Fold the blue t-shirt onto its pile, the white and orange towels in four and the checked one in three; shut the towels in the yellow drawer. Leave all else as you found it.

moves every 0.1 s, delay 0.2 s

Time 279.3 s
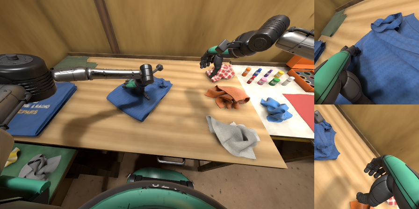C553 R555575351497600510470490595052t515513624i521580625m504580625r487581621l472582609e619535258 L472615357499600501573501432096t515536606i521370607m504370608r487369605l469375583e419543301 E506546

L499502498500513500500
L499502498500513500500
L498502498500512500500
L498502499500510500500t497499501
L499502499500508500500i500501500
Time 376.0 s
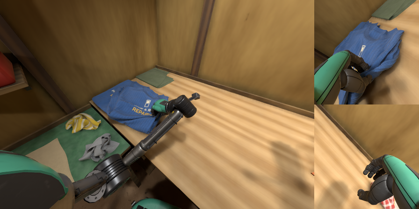C542 R628575292508598519540480589038t515520624i521573625m504573625r487574622l472576610e617535175 L503606345487598516561520424002t518455621i523437627m504439625r488443621l473444609e460601275 E517534

L525500497496499496500e524492498
L525501497496499497500m501509496e522492498
L524500497497498497500t501475487i496524491
L522500497497498497500
L520500498497499497500
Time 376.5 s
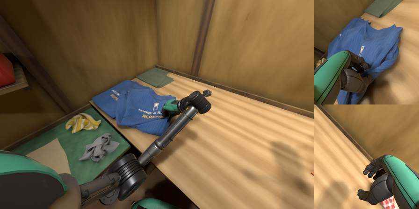C542 R628575292508598519540480589038t515520624i521573625m504573625r487574622l472576610e617535175 L517607343493599509564511424002t519455621i524437627m503439625r488443621l473444609e474597273 E517534

L515500498498500498500m500510496l500501500
L509500499499500498500
L504500500
Lt502474486i498525490
hold
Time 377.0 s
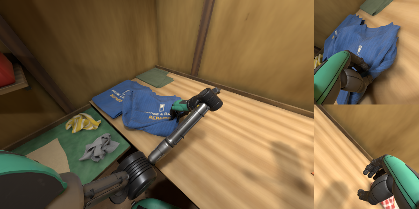C542 R628575292508598519540480589038t515520624i521573625m504573625r487574622l472576610e617535175 L526607342497600504566505425002t518455622i522437627m503440625r488444620l473444609e481593273 E517534

hold
Li493523491
hold
hold
Li499525490r500501500
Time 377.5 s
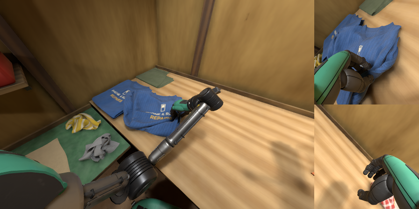C542 R628575292508598519540480589038t515520624i521573625m504573625r487574622l472576610e617535175 L526607342497600504566505425002t520456622i526438627m503440625r488444620l473445609e481593273 E517534

hold
Lt501473485l500501500
Li490522491r500502499
Lt499471485m501510496
hold
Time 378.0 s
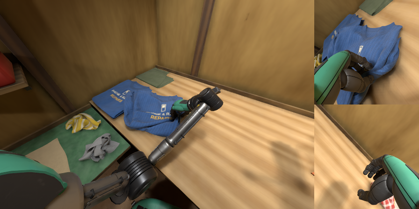C542 R628575292508598519540480589038t515520624i521573625m504573625r487574622l472576610e617535175 L526607342497600504566505425002t521457623i531440626m503440625r488444621l473445609e481593273 E517534

Lt502472485i498525490
Lm501509496
hold
hold
hold
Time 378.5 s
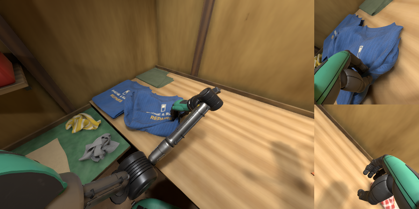C542 R628575292508598519540480589038t515520624i521573625m504573625r487574622l472576610e617535175 L526607342497600504566505425001t517456623i515439626m503442625r487446620l473445609e481593273 E517534

Lt503471485
hold
B498500493
Ll500501500 B493499478
B486499462
R500499496500501500500 L500497496500500501500 B481498448
R500498496 L500497496 B477498438
B475498432
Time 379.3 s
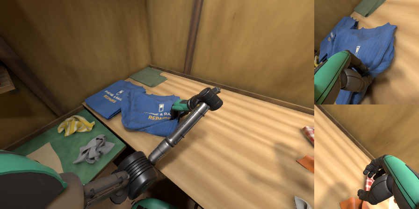C543 R628575291508598518540480589038t515520624i521573625m504573625r487574622l472576610e618535177 L526608342497600504566505425001t517456623i516438626m503442625r487446620l473446609e480593273 E517534

Lt502472484 B475499431
B477499433
B479499440
B482499451
B488499466
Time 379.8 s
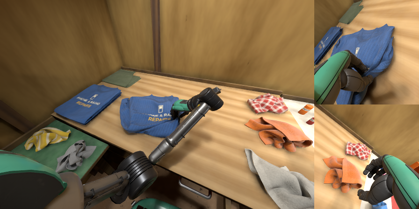C542 R628575292508598518541480589038t515520624i521573625m504573625r487574622l472576610e618535180 L526607342496600504566505425001t518456623i516438626m503442625r488446620l473446609e480593274 E517534

B494499482
hold
hold
hold
hold
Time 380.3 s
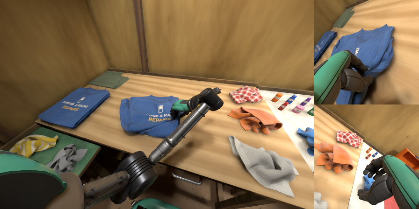C542 R628575292508598518541480589038t515520624i521573625m504573625r487574622l472576610e617535175 L526607342496600504566505425000t518456623i515438626m503442625r488446620l473446609e481593273 E517534

hold
hold
hold
hold
hold
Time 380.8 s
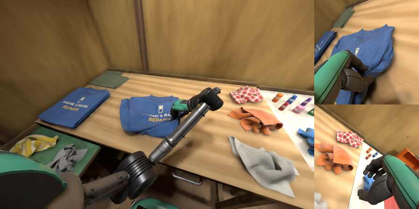C542 R628575292508598518541480589038t515520624i521573625m504573625r487574622l472576610e617535175 L526607342496600504566505425000t518456623i515438626m503442625r488446620l473446609e481593273 E517534

E495510
E485530
E477546
E477546
hold
hold
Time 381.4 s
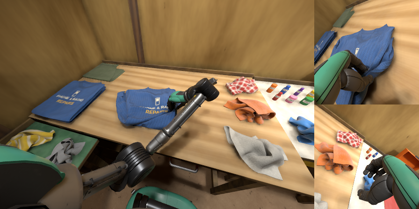C548 R625573298507598519536480591038t515520624i521573625m504573625r487574622l472576610e620533182 L521605344496600504570505428000t518456623i515438626m503442625r488446620l473446609e479591273 E515540

hold
hold
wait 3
Lt501476487i504522492m501506497r500498501l499497501
L500500500t498498497i505506497m500493500r500488503l498486503
L501501500t497528503i504484500m500479501r500474503l498475502
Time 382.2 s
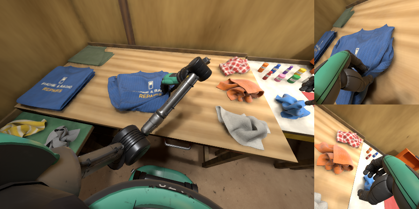C554 R621571306506598519531480593038t515520624i521573625m504573625r487574622l472576610e622531189 L515603346496600504573505432000t518456623i515438626m503442625r488446620l473446609e477589273 E511546

L501501499t496538502i503473499m500474501r500471501l499471500
L501501499t497541501i502471499m501479501l501477497
Lt499522499i501484499m501486499r500488499l503488497
L501501500t500507499m500493499r500494499l502493498
L501501500i500501500
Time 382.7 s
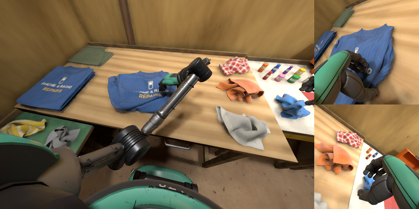C554 R621571306506598519531480593038t515520624i521573625m504573625r487574622l472576610e622531189 L515604346496600504573505432065t515494625i521412626m504416626r487415622l471413610e477589273 E511546

L501501499
Lt500499500r500499500e497500503
hold
L501501500
hold
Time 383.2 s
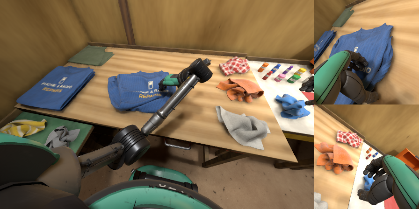C554 R621571306506598519531480593038t515520624i521573625m504573625r487574622l472576610e622531189 L516604346496600504573505432070t515496624i521411625m504410625r487410621l472409608e477589273 E511546

L501501500
hold
L501501500
hold
L500500499
hold
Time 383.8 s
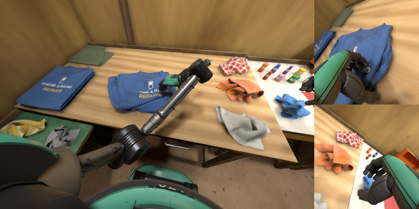C554 R621571306506598519531480593038t515520624i521573625m504573625r487574622l472576610e622531189 L516605346496600504573505432070t515496624i521411625m504410625r487410622l472409608e477589274 E511546

hold
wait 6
R496499503500499500500 L499497500500501500500t500505500i500495500m500496500r500495500l500496498
R491500506500498500500 L497494501500503500500t500510500i500490500m500490500r500490500l500492496
R483500512500496500500 L495490501500506500500t500514499i500486499m500485500r500486500
R476500517500494500500 L494487501500508500500t500512499i500489499m500487500r500491500l499488494
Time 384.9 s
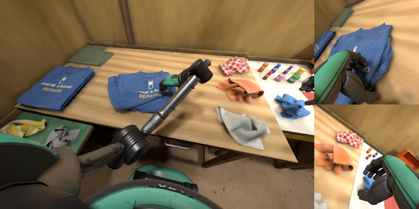C554 R621570307506598519531480593038t515520624i521573625m504573625r487574622l472576610e622531190 L516605346496600504573505432071t515496624i521410625m504410625r487409622l472408608e477589273 E511546

R472500520500492500500 L493483501500509500500i500493499r500493500
R469500522500492500500 L492481502500510500500r500496500l499494497
R469499522500492500500 L491481502500511500500t500501500l499496498
R470499521500492500500 L491483502500511500500
R475500517500493500500 L492486502500512500500e483501509
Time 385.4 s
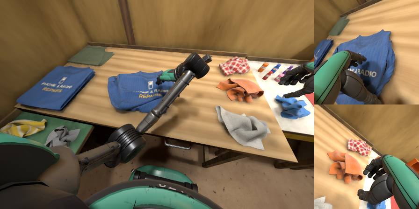C554 R608571316504598519520480596038t515520624i521573625m504573625r487574622l472576610e625532200 L513597346497600504562505422096t515512623i521394624m504394625r487394622l472398603e473590275 E511546

R481500512501495500500 L492490502500514500500e476501512
R488500508 L492495502499516500500e473502510
R493500504500499500500 L492498501499517500500e475503505
R495499502 L492500501500517500500
R496499502 L492500502500517500500
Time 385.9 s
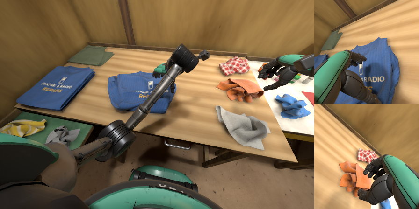C554 R596571324502598520510480597038t515520624i521573625m504573625r487574622l472576610e627533211 L509591347498600504541505409096t515512623i521394624m504394625r487393622l472395602e463591279 E511546

R495500502500499500500 L491500502499518500500
R495500502 L491500503500518500500e476502503
R495499502 L492500503500517500500e471498507
R495499502 L491500502500517500500e469495508
R496499502500499500500 L491500502499517500500e469494506
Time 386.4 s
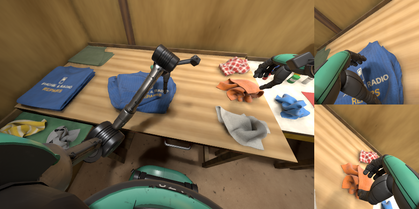C554 R594571325502598520509480598038t515520624i521573625m504573625r487574622l472576610e627533214 L504591349499600505509505400096t515512623i521394624m504394625r487393622l472395602e451593280 E511546

R496500502 L492500502499517500500e474496503
R496500502 L492500502500517500500
R495500502500499500500 L492501502500517500500
R495500502 L492500502499517500500
R495500502 L491500502499518500500
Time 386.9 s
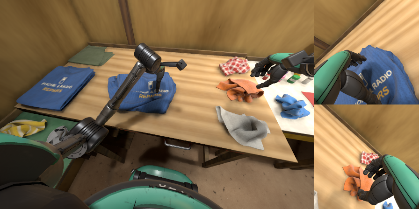C554 R591571326502598519508480598038t515520624i521573625m504573625r487574622l472576610e627533216 L500591350499600504477504403096t515512623i521394624m504394625r487393622l472395602e437591282 E511546

R496500502500499500500 L491500503500518500500
R495499502 L492500503500517500500
R495499502 L492500502499517500500
R495499502 L491500502499517500500
R496500502501499500500 L491500503500517500500
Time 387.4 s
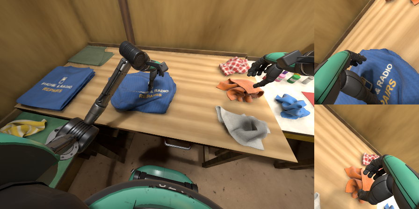C554 R589571327501598519506480598038t515520624i521573625m504573625r487574622l472576610e627534218 L496591351500600504446503416096t515512623i521394624m504394625r487393622l472395602e429589282 E511546

R496500502 L492500503500517500500
R495500502500499500500 L492500502499517500500
R495499503 L492500502499517500500
R495499503 L491500503500517500500
R496499502500499500500 L492500503500518500500
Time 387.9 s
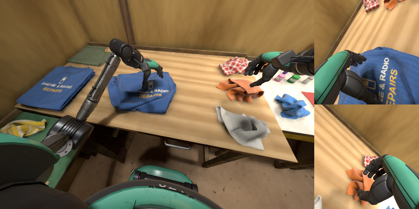C554 R586571328501598520505480598038t515520624i521573625m504573625r487574622l472576610e627534220 L491591352501600503422502437096t515512623i521394624m504394625r487393622l472395602e424586283 E511546

R496500502 L492500502499518500500
R495500502 L492500502499517500500
R495500502500499500500 L491500502500517500500
R495499502 L491500503500517500500
R496499502 L492500503499517500500
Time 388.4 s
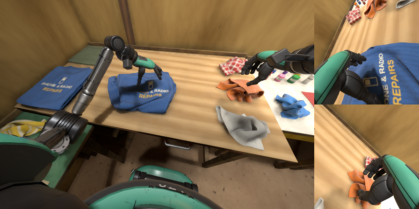C554 R584571330501598520504480598038t515520624i521573625m504573625r487574622l472576610e627534223 L487592354502600502406502466096t515512623i521394624m504394625r487393622l472395602e422583286 E511546

R496499502 L492500502499517501500
R495500502500499500500 L492500502500517501500
R495500502 L492500502500517500500
R495500502 L492500502500518500500
R495499502500499500500 L492500502499517500500
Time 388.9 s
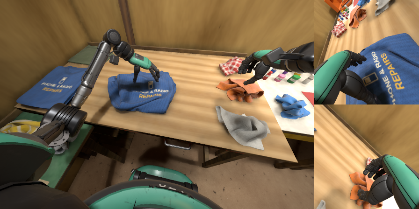C554 R582571331501598520503480598038t515520624i521573625m504573625r487574622l472576610e627535225 L482592355501600501400501497096t515512623i521394624m504394625r487393622l472395602e422578291 E511546

R496499502 L493500502499516500500
R497500502 L494500502500514500500
R497500501 L495500502500510501500e498489507
L497500501500506501500e495490505
R499499500
